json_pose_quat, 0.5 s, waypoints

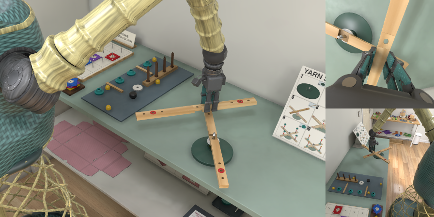R 713 -280 138, 0 0 -100, 39 92 0, 29. Base. Camera -237 -1224 1109, 49 63 -60, 80 -60 2
{"arm": {"position": [0.713, -0.280, 0.138], "rotation": [0.001, 0.201, 0.980, -0.001], "gripper": 0.029}, "base": [0.000, 0.000, 0.000]}

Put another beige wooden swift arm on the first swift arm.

{"arm": {"position": [0.703, -0.392, 0.134], "rotation": [0.000, 0.289, 0.957, 0.000], "gripper": 0.000}}
